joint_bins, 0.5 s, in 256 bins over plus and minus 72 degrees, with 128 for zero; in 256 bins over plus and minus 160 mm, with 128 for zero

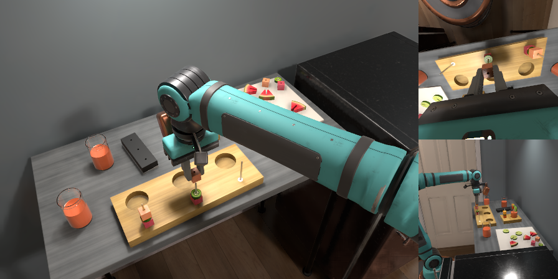R joints -34 -16 108 0 87 21, 421 243 1022, 0 1 -100, -23 97 1, 22. Base. Camera -83 330 1625, 69 -18 -70, -29 -96 -5

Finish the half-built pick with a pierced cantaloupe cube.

128 128 131 128 125 128 42 128 128 128
